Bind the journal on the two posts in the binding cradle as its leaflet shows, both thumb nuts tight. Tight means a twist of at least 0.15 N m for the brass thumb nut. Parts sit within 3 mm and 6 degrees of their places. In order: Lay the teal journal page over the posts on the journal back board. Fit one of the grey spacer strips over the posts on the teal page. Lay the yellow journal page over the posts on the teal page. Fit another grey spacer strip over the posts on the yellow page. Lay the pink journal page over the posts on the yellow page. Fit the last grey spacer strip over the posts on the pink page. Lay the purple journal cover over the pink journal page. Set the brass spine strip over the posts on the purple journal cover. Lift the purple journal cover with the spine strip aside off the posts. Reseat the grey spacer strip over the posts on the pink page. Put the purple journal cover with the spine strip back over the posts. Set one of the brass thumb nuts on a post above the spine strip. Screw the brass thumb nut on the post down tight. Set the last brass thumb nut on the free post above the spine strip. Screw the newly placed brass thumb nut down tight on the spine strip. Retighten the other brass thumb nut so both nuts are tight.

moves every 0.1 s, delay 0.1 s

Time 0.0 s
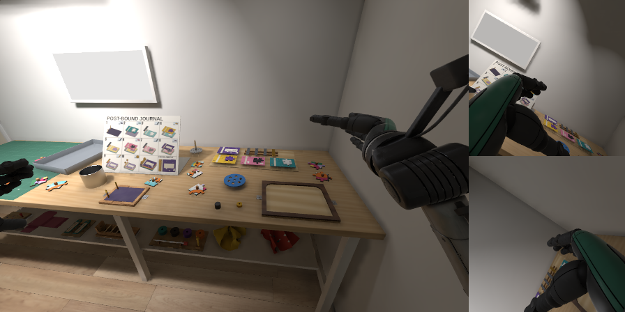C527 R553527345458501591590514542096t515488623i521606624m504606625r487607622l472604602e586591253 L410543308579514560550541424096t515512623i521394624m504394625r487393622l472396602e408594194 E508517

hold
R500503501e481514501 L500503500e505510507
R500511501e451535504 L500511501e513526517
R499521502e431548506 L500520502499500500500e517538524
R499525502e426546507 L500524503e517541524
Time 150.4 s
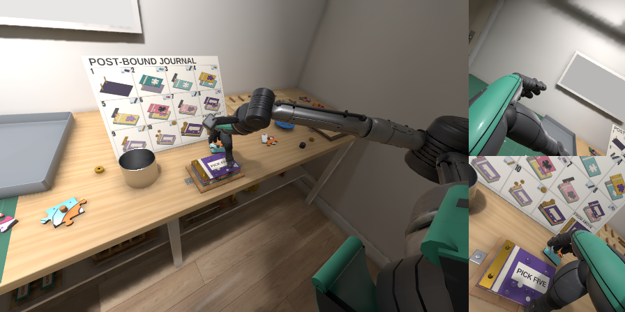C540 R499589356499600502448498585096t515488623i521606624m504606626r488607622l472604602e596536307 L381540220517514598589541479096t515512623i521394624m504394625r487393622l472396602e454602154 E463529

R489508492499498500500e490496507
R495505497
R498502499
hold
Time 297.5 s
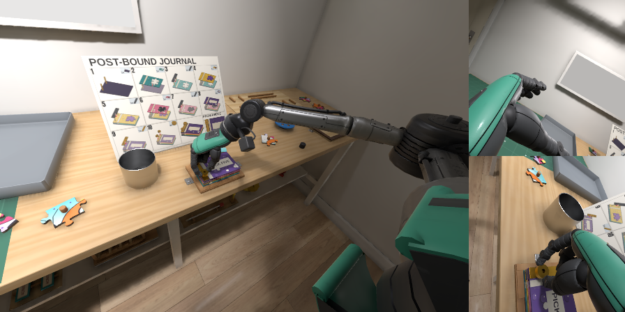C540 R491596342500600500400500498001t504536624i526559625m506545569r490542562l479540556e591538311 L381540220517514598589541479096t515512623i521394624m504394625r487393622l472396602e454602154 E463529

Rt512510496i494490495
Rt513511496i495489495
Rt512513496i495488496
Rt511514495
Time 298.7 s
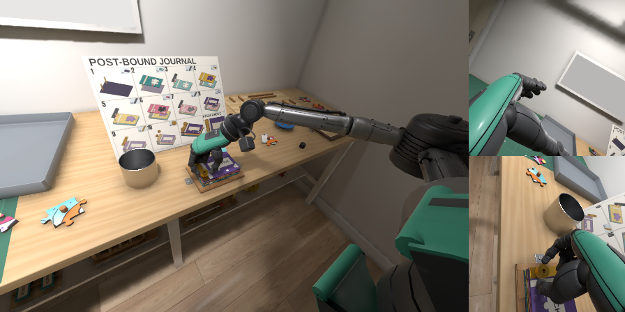C540 R491596342500600500400500498013t509528624i521567625m506545569r490542562l479540556e591538311 L381540220517514598589541479096t515512623i521394624m504394625r487393622l472396602e454602154 E463529

Rt495509499i506492499
Rt504511499i499490498
Rt510513498i494487496
Rt512509500i493489497
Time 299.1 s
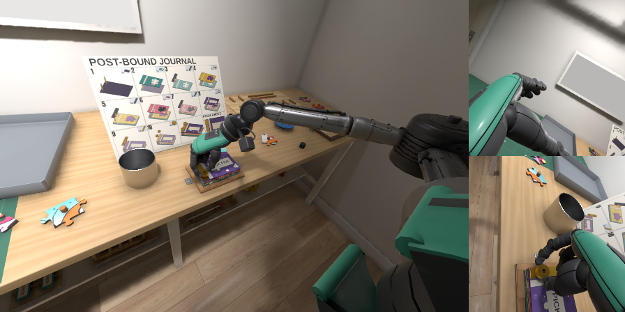C540 R491596342500600500400500498000t502537624i529558625m506545569r490542562l479540556e591538311 L381540220517514598589541479096t515512623i521394624m504394625r487393622l472396602e454602154 E463529

Rt511508499
Rt511508498i494491496
Rt511509497
Rt511510496i495490495
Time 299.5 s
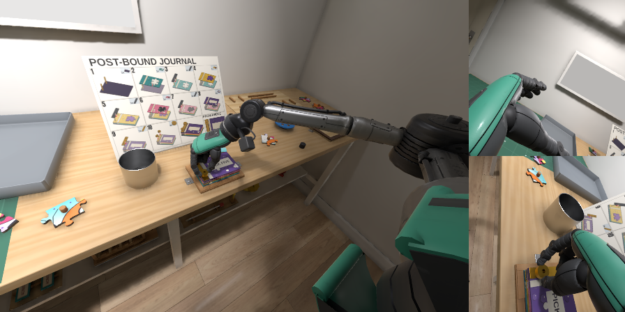C540 R491596342500600500400500498003t506535624i525560625m506545569r490542562l479540556e591538311 L381540220517514598589541479096t515512623i521394624m504394625r487393622l472396602e454602154 E463529

Rt511512496i495489495
Rt511513495i495488495
Ri496487495
Rt508515495i498487496
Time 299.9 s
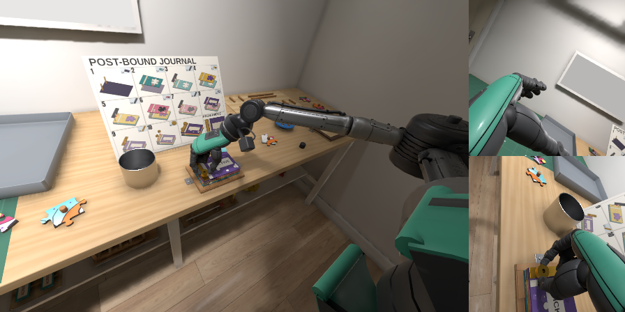C540 R491596342500600500400500498007t512532624i518562625m506545569r490542562l479540556e591538311 L381540220517514598589541479096t515512623i521394624m504394625r487393622l472396602e454602154 E463529

Rt503500499i498501500
Rt501498499i499503500
Rt501496500i499505500
Rt499497500i501504500
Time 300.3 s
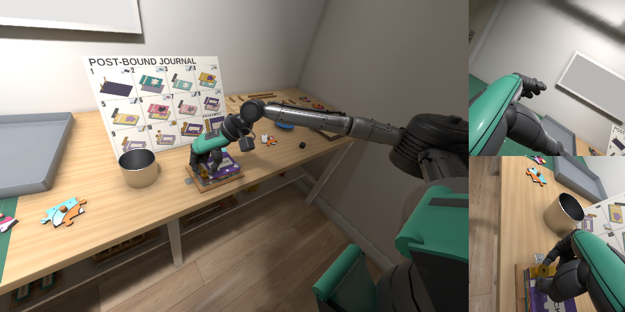C540 R491596342500600500400500498010t515530624i515565625m506545569r490542562l479540556e591538311 L381540220517514598589541479096t515512623i521394624m504394625r487393622l472396602e454602154 E463529

Rt493499500i506501500
Rt487503500i511497500
Rt486506500i513493500
Rt491508500i509493500
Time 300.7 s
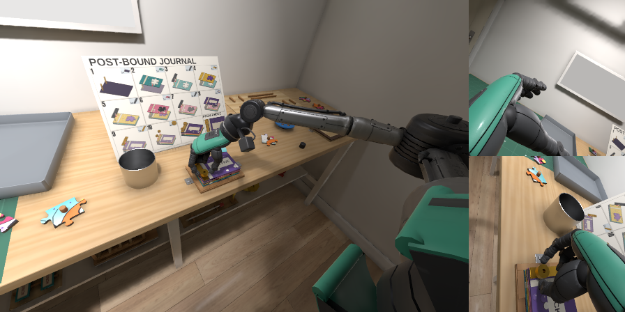C540 R491596342500600500400500498011t506529624i523566625m506545569r490542562l479540556e591538311 L381540220517514598589541479096t515512623i521394624m504394625r487393622l472396602e454602154 E463529

Rt500510500i501491499
Rt508512499i495488497
Rt511513498i493487496
Rt512507499i495491497
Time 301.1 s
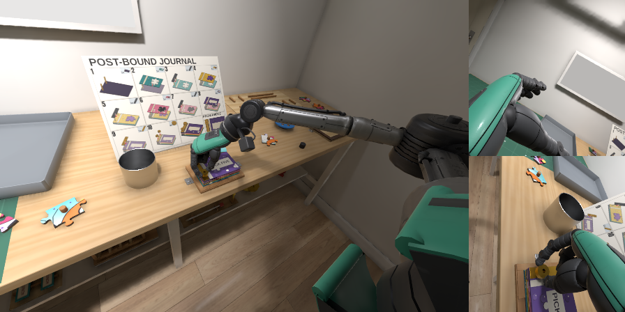C540 R491596342500600500400500498000t502538624i527558625m506545569r490542562l479540556e591538311 L381540220517514598589541479096t515512623i521394624m504394625r487393622l472396602e454602154 E463529

Ri495491496
Rt512508498i495491496
Rt512509497
Rt512511496i495490495
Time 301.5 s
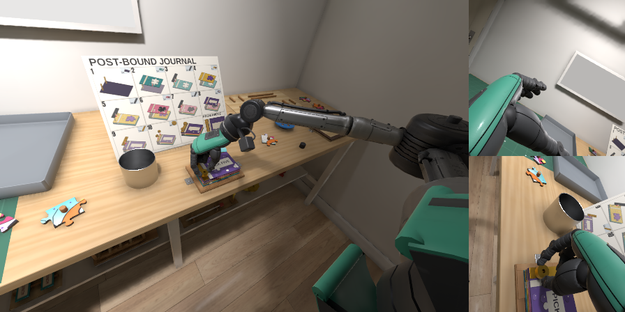C540 R491596342500600500400500498002t505535625i524560625m506545569r490542562l479540556e591538311 L381540220517514598589541479096t515512623i521394624m504394625r487393622l472396602e454602154 E463529

Rt512512495i495489495
Rt511513495i495488495
Rt510514495
Rt509515495i499487496
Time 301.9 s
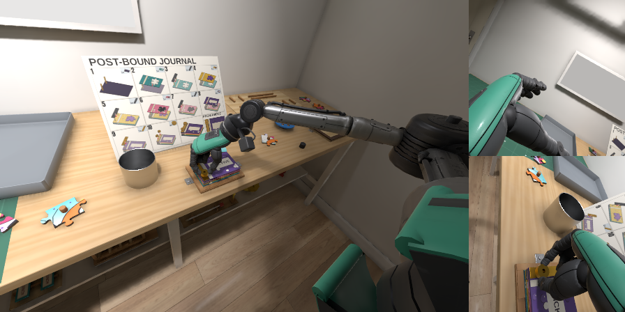C540 R491596342500600500400500498007t511532624i517562625m506545569r490542562l479540556e591538311 L381540220517514598589541479096t515512623i521394624m504394625r487393622l472396602e454602154 E463529

Rt504499499i499502500
Rt503496499i499505500
Rt501496500i499505500
R500500500t495498500i503503500
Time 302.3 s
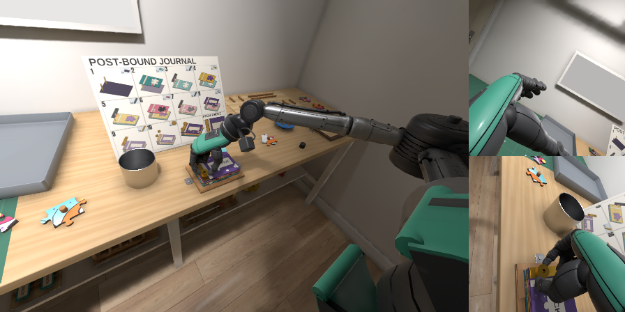C540 R491596342500600500400500498011t516529624i515565625m506545569r490542562l479540556e591538311 L381540220517514598589541479096t515512623i521394624m504394625r487393622l472396602e454602154 E463529

Rt489501500i509499500
Rt485506500i513495500
Rt488507500i512493500
Rt496509500i504492499
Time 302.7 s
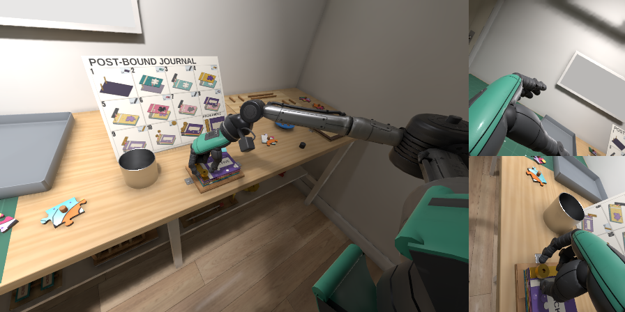C540 R491597342500600500400500498009t503530624i526564625m506545569r490542562l479540556e591538311 L381540220517514598589541479096t515512623i521394624m504394625r487393622l472396602e454602154 E463529

Rt505511499i497489498
Rt511514498i493486496
Rt512508499i494490497
hold
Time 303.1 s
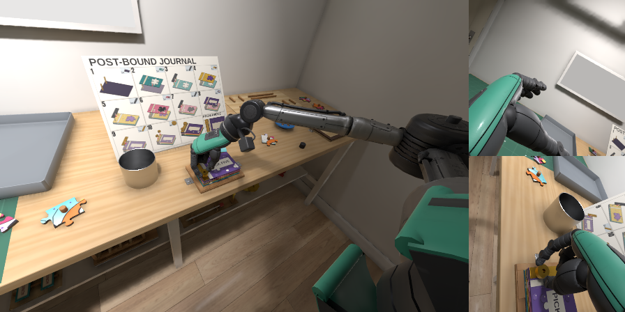C540 R491596342500600500400500498000t503537624i527558625m506545569r490542562l479540556e591538311 L381540220517514598589541479096t515512623i521394624m504394625r487393622l472396602e454602154 E463529

Rt511508498i495491496
Rt512509498i495490496
Rt512510496i495490495
Rt513511496i495489495
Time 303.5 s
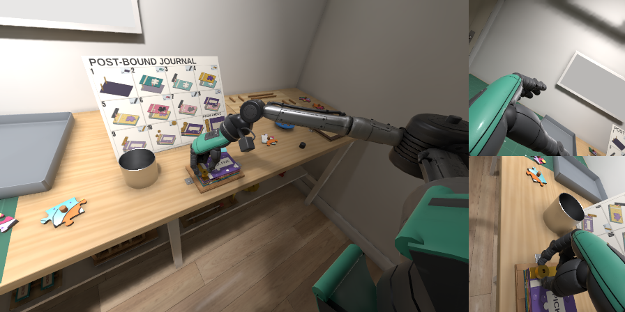C540 R491596342500600500400500498003t506534624i524560625m506545569r490542562l479540556e591538311 L381540220517514598589541479096t515512623i521394624m504394625r487393622l472396602e454602154 E463529

Rt512513495i495488495
Rt511514495
Rt510515495
Rt504500500i498501500
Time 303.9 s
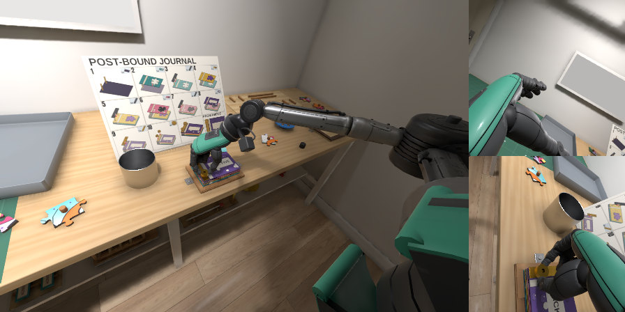C540 R491597342500600500400500498007t513532624i516562625m506545569r490542562l479540556e591538311 L381540220517514598589541479096t515512623i521394624m504394625r487393622l472396602e454602154 E463529

Rt503497500i499504500
Rt502496500i499505500
Rt499497500i502503500
Rt492500500i507501500
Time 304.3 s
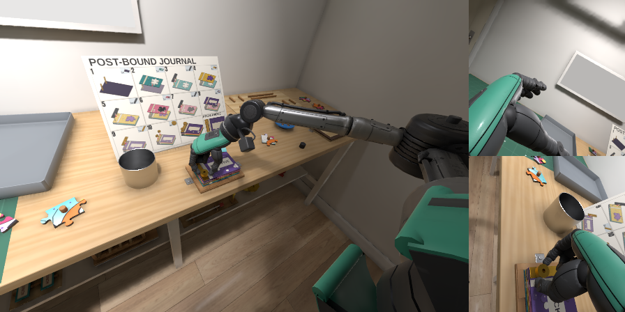C540 R491597342500600500400500498013t516528624i515567625m506545569r490542562l479540556e591538311 L381540220517514598589541479096t515512623i521394624m504394625r487393622l472396602e454602154 E463529

Rt486504500i512496500
Rt486507500i513493500
Rt492508499i507492499
Rt502510499i499490498
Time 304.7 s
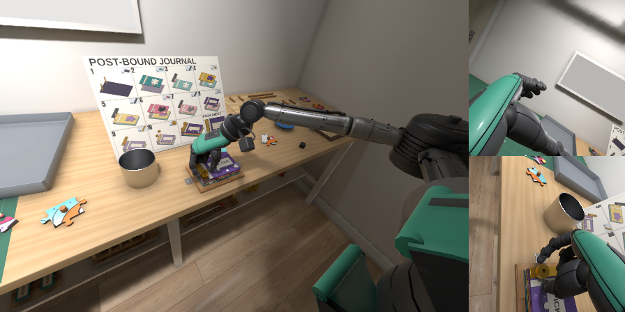C540 R491597342500600500400500498007t501532625i529562625m506545569r490542562l479540556e591538311 L381540220517514598589541479096t515512623i521394624m504394625r487393622l472396602e454602154 E463529

Rt509513498i494488496
Rt511513498i493487496
Rt512508499i495490497
Ri495490497
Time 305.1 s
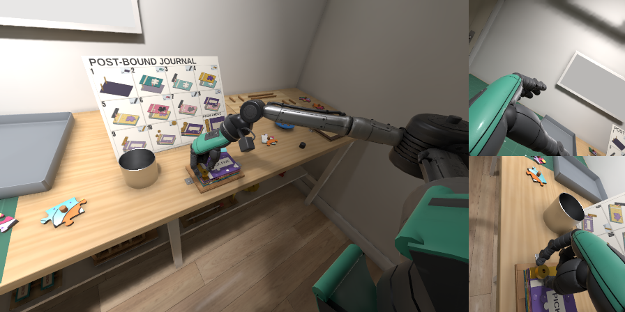C540 R491596342500600500400500498000t502538624i527558625m506545569r490542562l479540556e591538311 L381540220517514598589541479096t515512623i521394624m504394625r487393622l472396602e454602154 E463529

Rt513508498i495490496
Rt512509497i494489495
Rt512510496i494489495
Rt512511496i495488495
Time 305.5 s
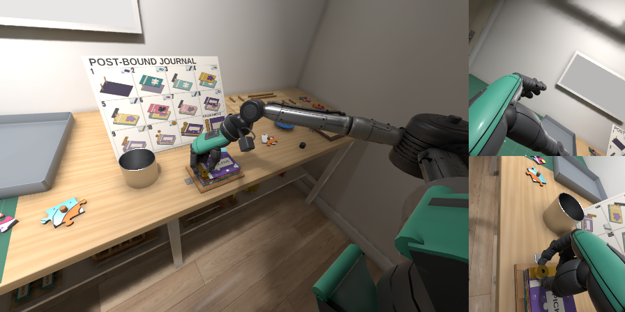C540 R491596342500600500400500498003t506535624i522561625m506545569r490542562l479540556e591538311 L381540220517514598589541479096t515512623i521394624m504394625r487393622l472396602e454602154 E463529

Rt512512495i496488495
Ri498487496
Rt510514495
Rt504498500i499503500
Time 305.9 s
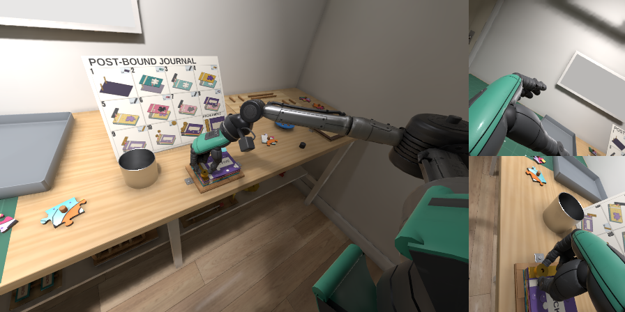C540 R491597342500600500400500498006t512532624i515562625m506545569r490542562l479540556e591538311 L381540220517514598589541479096t515512623i521394624m504394625r487393622l472396602e454602154 E463529

Rt503495500i499506500
Rt501495500
Rt495498500i505502500
Rt489502500i511498500
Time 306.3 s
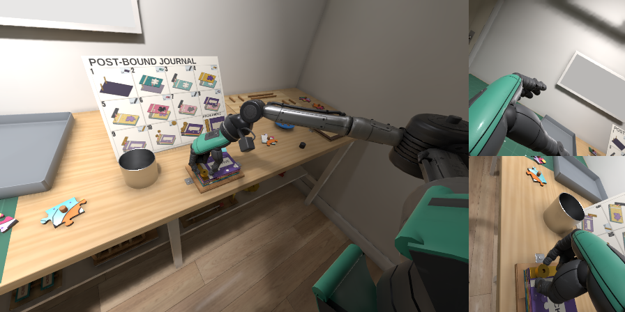C540 R491597342500600500400500498014t515527624i515567625m506545569r490542562l479540556e591538311 L381540220517514598589541479096t515512623i521394624m504394625r487393622l472396602e454602154 E463529

Rt486506500i514494500
Rt490508500i510493500
Rt498509500i503492499
Rt506512499i495489497
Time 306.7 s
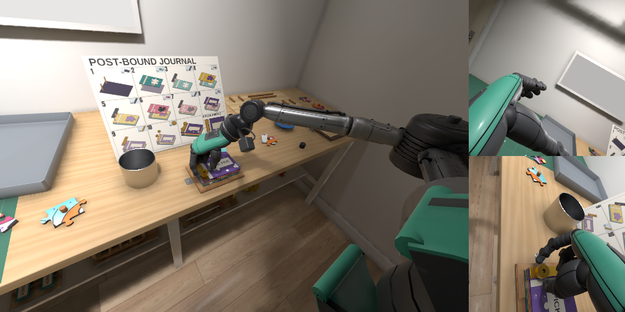C540 R491597342500600500400500498005t501533624i530561625m506545569r490542562l479540556e591538311 L381540220517514598589541479096t515512623i521394624m504394625r487393622l472396602e454602154 E463529

Rt511513498i493486496
Rt512508499i494490497
hold
Rt512508498i495490496
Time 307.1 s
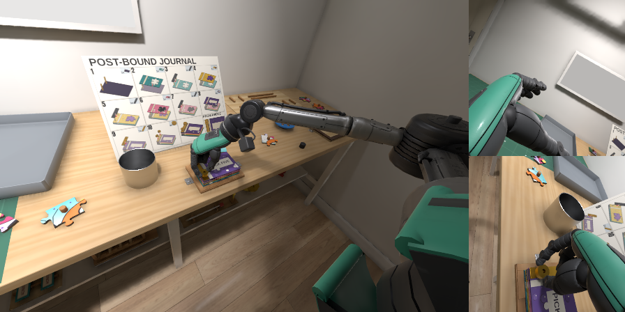C540 R491596342500600500400500498001t504536624i526559625m506545569r490542562l479540556e591538311 L381540220517514598589541479096t515512623i521394624m504394625r487393622l472396602e454602154 E463529

Rt511510497i495490495
Rt511511496i494489495
Rt511512495
Rt510513495i495488495
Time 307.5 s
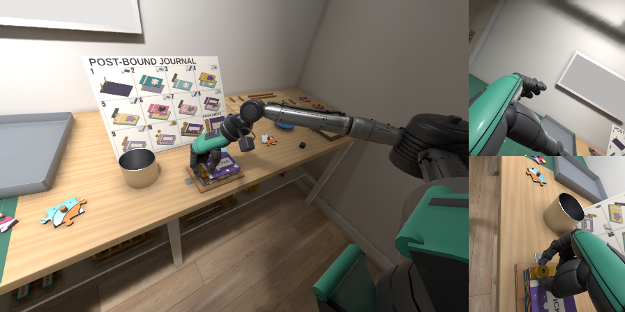C540 R491596342500600500400500498005t509533625i521561625m506545569r490542562l479540556e591538311 L381540220517514598589541479096t515512623i521394624m504394625r487393622l472396602e454602154 E463529

Rt509514495
Rt508515495
Rt503500499i499501500
Rt501497499i499504500
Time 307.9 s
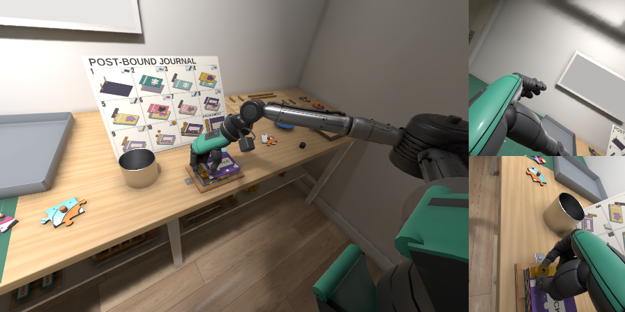C540 R491597342500600500400500498007t515531624i516562625m506545569r490542562l479540556e591538311 L381540220517514598589541479096t515512623i521394624m504394625r487393622l472396602e454602154 E463529

Rt501496500i499505500
Rt497497500i502503500
Rt490500500i508500500
Rt486504500i513496500
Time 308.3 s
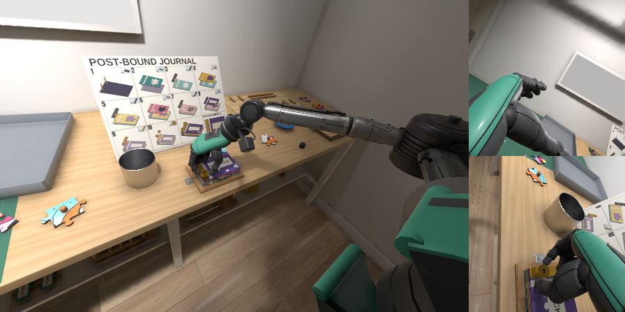C540 R491597342500600500400500498013t514528624i516567625m506545569r490542562l479540556e591538311 L381540220517514598589541479096t515512623i521394624m504394625r487393622l472396602e454602154 E463529

Rt486507500i512493500
Rt494509500i506492499
Rt503511499i498490498
Rt511513498i494487496
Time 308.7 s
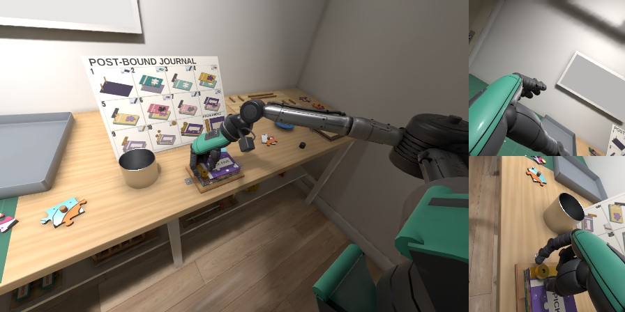C540 R491596342500600500400500498002t500535624i529559625m506545569r490542562l479540556e591538311 L381540220517514598589541479096t515512623i521394624m504394625r487393622l472396602e454602154 E463529

Rt513508499i494490497
hold
Ri495491497
Rt511509498i495490496
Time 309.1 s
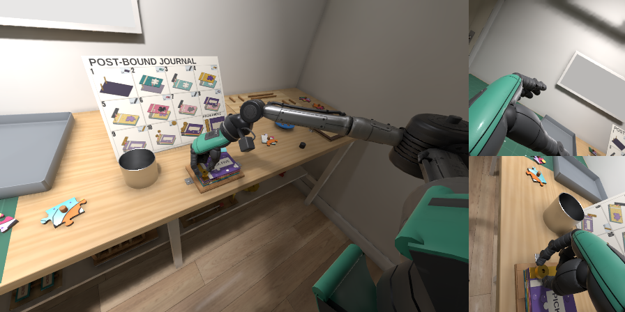C540 R491596342500600500400500498001t504536624i526558625m506545569r490542562l479540556e591538311 L381540220517514598589541479096t515512623i521394624m504394625r487393622l472396602e454602154 E463529

Rt511510497i494490496
Rt512511496i494490495
Rt512512495i495489495
Rt512514495i497488495
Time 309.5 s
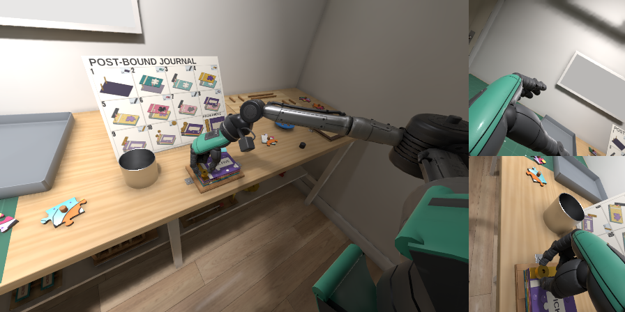C540 R491596342500600500400500498005t508533625i520561625m506545569r490542562l479540556e591538311 L381540220517514598589541479096t515512623i521394624m504394625r487393622l472396602e454602154 E463529

Ri498487496
Rt505500499i498501500
Rt503498499i498503500
Rt502496500i499505500
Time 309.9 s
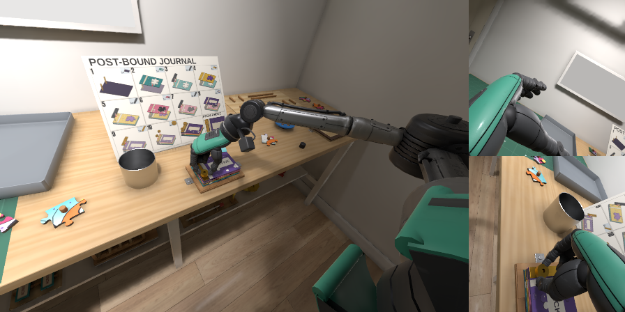C540 R491597342500600500400500498009t514530624i515564625m506545569r490542562l479540556e591538311 L381540220517514598589541479096t515512623i521394624m504394625r487393622l472396602e454602154 E463529

Rt499497500i500504500
R500500500t493499500i506502500
Rt487503500i512497500
Rt486507500i514493500
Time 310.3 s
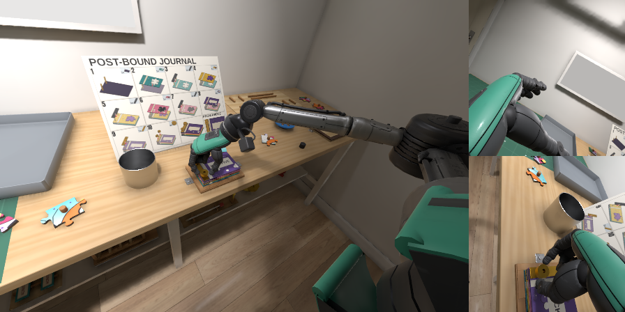C540 R491597342500600500400500498014t511527624i519567625m506545569r490542562l479540556e591538311 L381540220517514598589541479096t515512623i521394624m504394625r487393622l472396602e454602154 E463529

Rt491508500i509492500
Rt500510499i501491498
Rt508513499i495488497
Rt511513498i493487496
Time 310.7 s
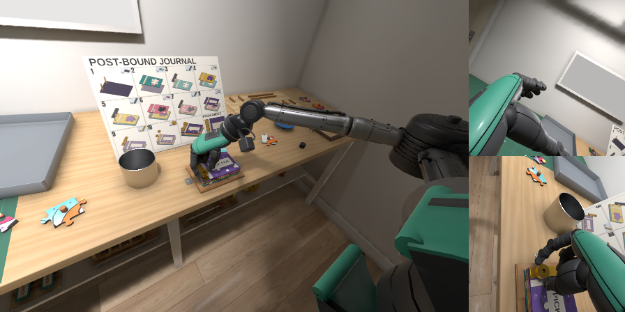C540 R491597342500600500400500498000t501537624i529558625m506545569r490542562l479540556e591538311 L381540220517514598589541479096t515512623i521394624m504394625r487393622l472396602e454602154 E463529

Rt512508499i494490497
hold
Rt512508498i495490496
Rt512510497i494490495
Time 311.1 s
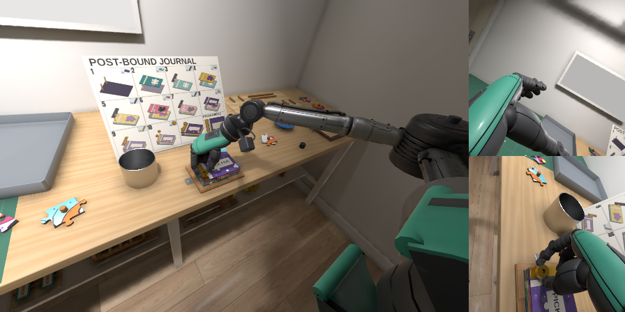C540 R491597342500600500400500498001t504536624i526558625m506545569r490542562l479540556e591538311 L381540220517514598589541479096t515512623i521394624m504394625r487393622l472396602e454602154 E463529

Rt513511496i494490495
Ri494489495
Rt512513495i496488495
Rt511514495
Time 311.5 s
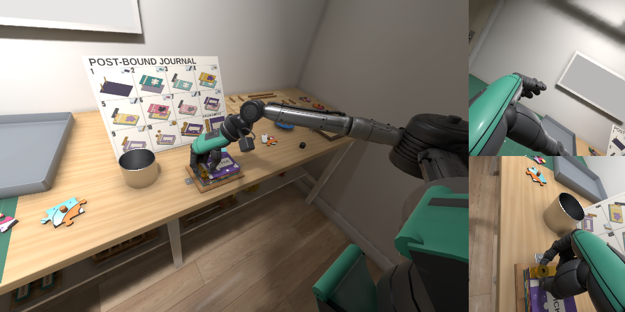C540 R491597342500600500400500498006t510532624i519562625m506545569r490542562l479540556e591538311 L381540220517514598589541479096t515512623i521394624m504394625r487393622l472396602e454602154 E463529

Ri500487496
Rt503499500i498502500
Rt502496500i498505500
Rt502496500
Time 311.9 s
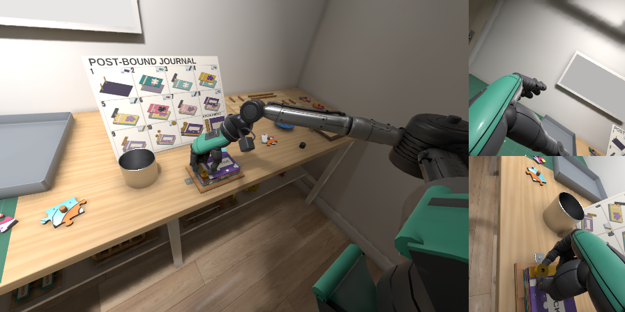C540 R491597342500600500400500498009t514531624i515564625m506545569r490542562l479540556e591538311 L381540220517514598589541479096t515512623i521394624m504394625r487393622l472396602e454602154 E463529

Rt497498500i504503500
Rt490501500i510499500
Rt485505500i513495500
Rt487507500i511493500
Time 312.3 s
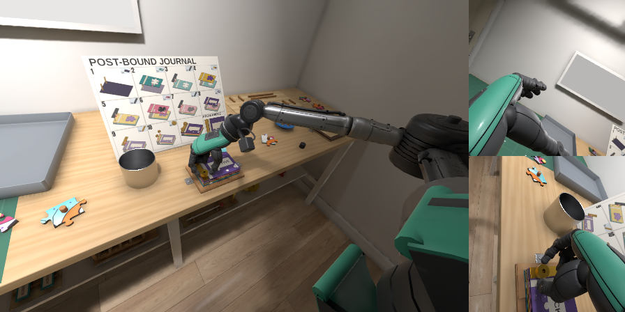C540 R491597342500600500400500498013t508528624i522566625m506545569r490542562l479540556e591538311 L381540220517514598589541479096t515512623i521394624m504394625r487393622l472396602e454602154 E463529

Rt496509499i504492499
Rt506512499i497489498
Rt511514498i493487496
Rt512508499i494490497
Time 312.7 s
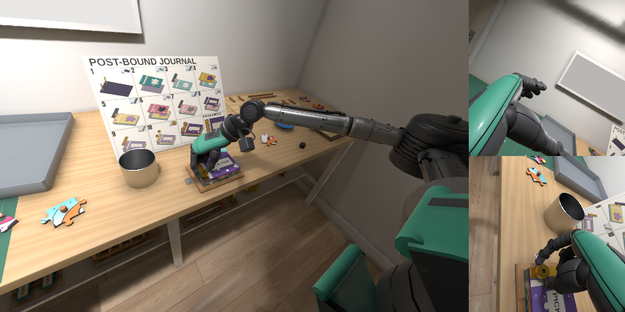C540 R491597342500600500400500498000t502537624i528558625m506545569r490542562l479540556e591538311 L381540220517514598589541479096t515512623i521394624m504394625r487393622l472396602e454602154 E463529

hold
Rt512507498i495490496
Rt512509497
Rt512510496i494489495
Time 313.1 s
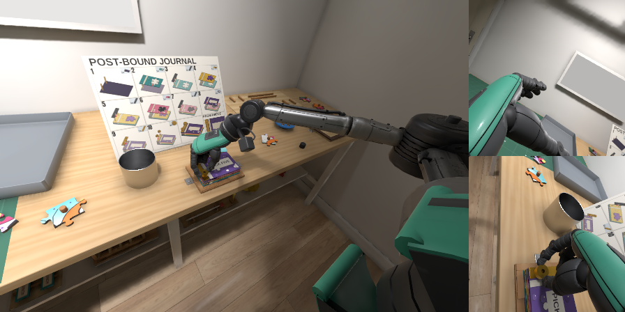C540 R491597342500600500400500498002t505536624i525560626m506545569r490542562l479540556e591538311 L381540220517514598589541479096t515512623i521394624m504394625r487393622l472396602e454602154 E463529

Rt512511496
R501500499t512512496i495488495
Rt511513496
hold
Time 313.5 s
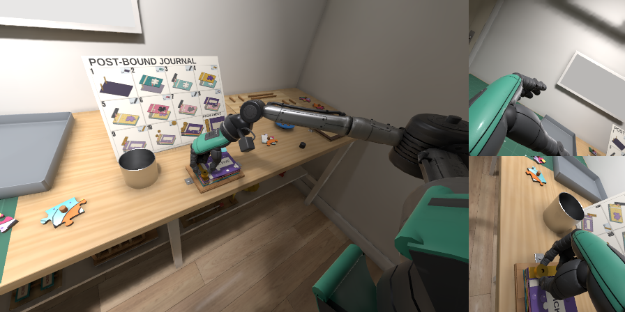C540 R491597342500600500400500498005t510533624i518562625m506545569r490542562l479540556e591538311 L381540220517514598589541479096t515512623i521394624m504394625r487393622l472396602e454602154 E463529

Rt505499500i498501500
Rt504496500i498504500
Rt504495500i499505500
Rt500497500i502503500
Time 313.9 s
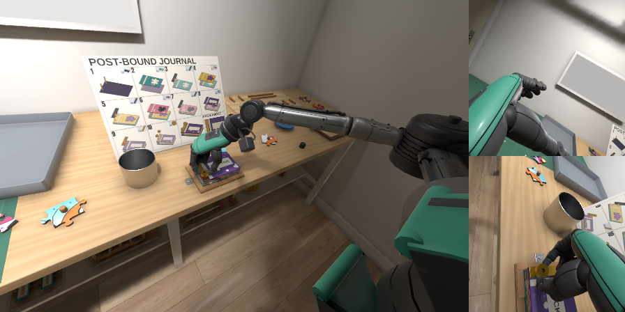C540 R491597342500600500400500498011t514529624i515565625m506545569r490542562l479540556e591538311 L381540220517514598589541479096t515512623i521394624m504394625r487393622l472396602e454602154 E463529

Rt492500500i507501500
Rt486504500i512497500
Rt486507500i513493500
Rt493508499i507492499
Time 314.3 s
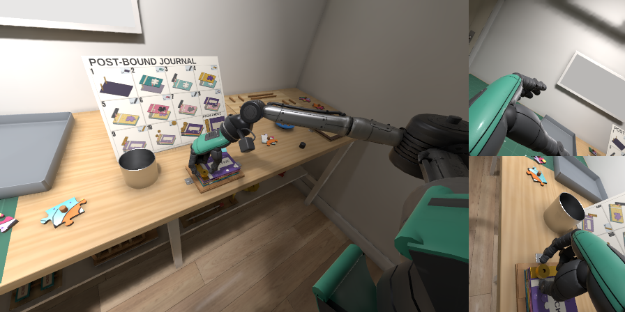C540 R491597342500600500400500498011t505530625i525565625m506545569r490542562l479540556e591538311 L381540220517514598589541479096t515512623i521394624m504394625r487393622l472396602e454602154 E463529

Rt502510499i499490498
Rt509513498i494488496
Rt511513498i493487496
Rt512508499i495490497
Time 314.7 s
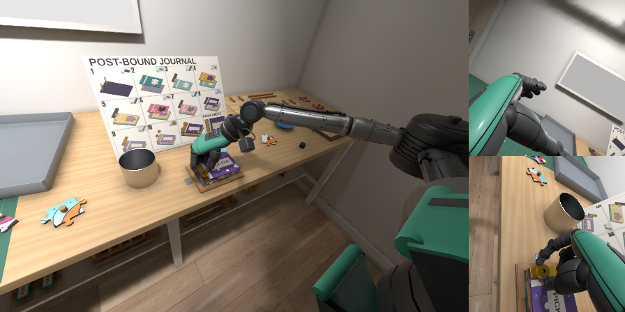C540 R491597342500600500400500498000t502538624i527558625m506545569r490542562l479540556e591538311 L381540220517514598589541479096t515512623i521394624m504394625r487393622l472396602e454602154 E463529

Ri495490497
Rt512508498i495490496
Rt512509497i494489495
Rt512510496i494489495
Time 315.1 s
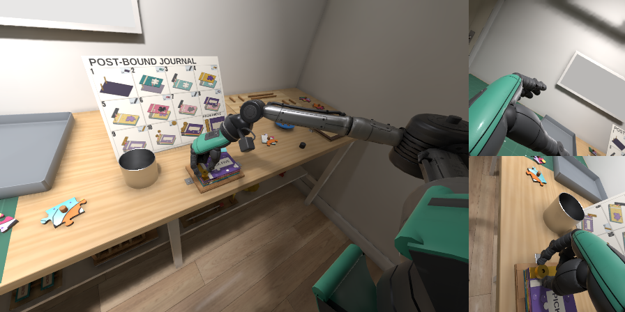C540 R491597342500600500400500498002t505535624i524561626m506545569r490542562l479540556e591538311 L381540220517514598589541479096t515512623i521394624m504394625r487393622l472396602e454602154 E463529

Rt512512496i495488495
Rt511513495i496487495
Rt509514495
Ri500486496
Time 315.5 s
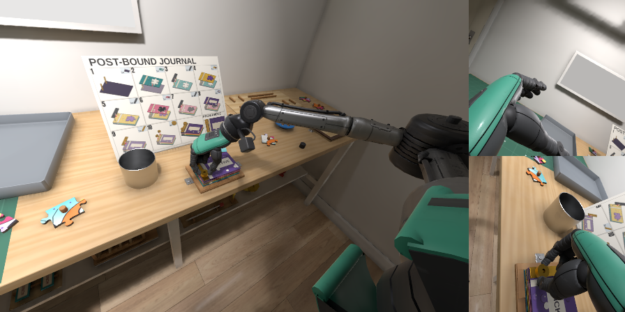C540 R491597342500600500400500498007t513532624i516563625m506545569r490542562l479540556e591538311 L381540220517514598589541479096t515512623i521394624m504394625r487393622l472396602e454602154 E463529

Rt502498499i500502500
Rt501495499i499505500
Rt500496500i500505500
Rt494498500i504502500
